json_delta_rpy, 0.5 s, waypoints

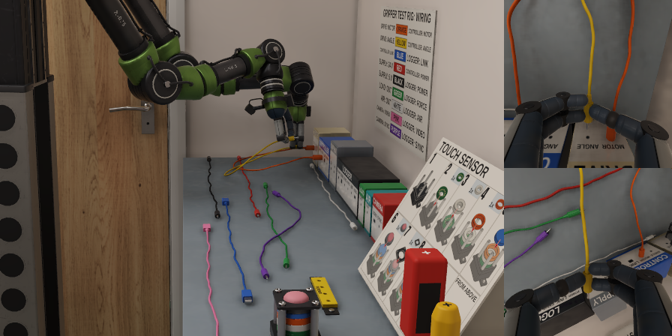R 568 103 133, 30 23 -93, 12 95 28, 4, tips 0 -12 126, 12 9 129, -12 10 129. L 604 381 56, -1 0 -100, -2 100 0, 2, tips 0 10 126, 12 -9 130, -12 -10 130. Base. Camera 489 -1832 527, -1 97 -23, 100 1 1

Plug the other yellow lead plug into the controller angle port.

{"right": {"position": {"x": -0.4, "y": -0.1, "z": 0.0}, "rotation": {"roll": -0.1, "pitch": 0.1, "yaw": 0.0}, "grip": 0.00, "thumb": {"thumb_x": 0.0, "thumb_y": 9.8, "thumb_z": -6.0}, "index": {"index_x": 0.0, "index_y": -7.6, "index_z": -4.1}, "middle": {"middle_x": 0.0, "middle_y": -9.2, "middle_z": -4.6}}, "left": {"position": {"x": 19.2, "y": 1.2, "z": -14.9}, "rotation": {"roll": 0.1, "pitch": -0.4, "yaw": 0.0}, "grip": 0.00, "thumb": {"thumb_x": 0.0, "thumb_y": -9.4, "thumb_z": -5.7}, "index": {"index_x": 0.0, "index_y": 8.9, "index_z": -5.0}, "middle": {"middle_x": 0.0, "middle_y": 9.3, "middle_z": -5.7}}, "base": {"forward": 0.0, "left": 0.8, "turn_left": 0.0}}
